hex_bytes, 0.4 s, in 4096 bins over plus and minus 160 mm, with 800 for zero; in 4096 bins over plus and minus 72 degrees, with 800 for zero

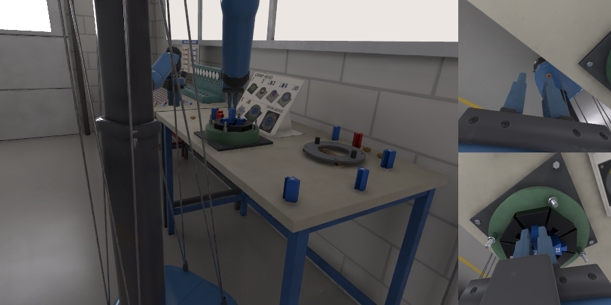R 24 270 1353, 0 100 0, 100 0 9, 14. L -254 271 1407, 0 100 0, 81 0 -58, 28. Base. Camera 402, 1 34 94, 100 -4 0

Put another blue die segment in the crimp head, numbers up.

800806991800800800EBA800800800800800800B27800800800
